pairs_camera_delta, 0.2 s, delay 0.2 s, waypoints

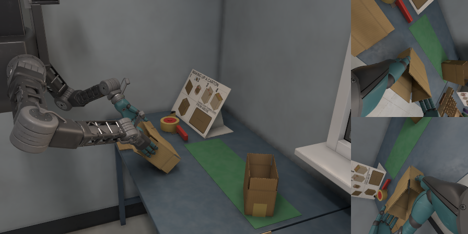R -148 65 1392, -23 -26 94, 59 73 34, 96, tips 16 -25 118, 26 141 99, 4 152 103, -18 147 95. L -169 26 1467, 43 56 -71, -35 -62 -70, 31, tips 55 -104 75, 27 -144 97, 4 -155 100, -18 -145 97. Base. Camera 1652, 1 -91 -41

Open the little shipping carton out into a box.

R: position x=+24 y=-14 z=-7 rotation rx=-2.0 ry=-1.8 rz=+8.9 thumb thumb_x=+0 thumb_y=-1 thumb_z=-1 index index_x=+2 index_y=+3 index_z=-4 middle middle_x=+2 middle_y=-3 middle_z=+3 ring ring_x=+0 ring_y=-1 ring_z=+2 | L: position x=+24 y=-14 z=-8 rotation rx=-4.0 ry=+0.2 rz=+7.2 grip=-2 thumb thumb_x=+0 thumb_y=+0 thumb_z=+1 index index_x=+0 index_y=+0 index_z=+0 middle middle_x=+1 middle_y=+5 middle_z=+5 ring ring_x=+0 ring_y=+2 ring_z=+2 | base forward=+0 left=+0 turn_left=+0.0
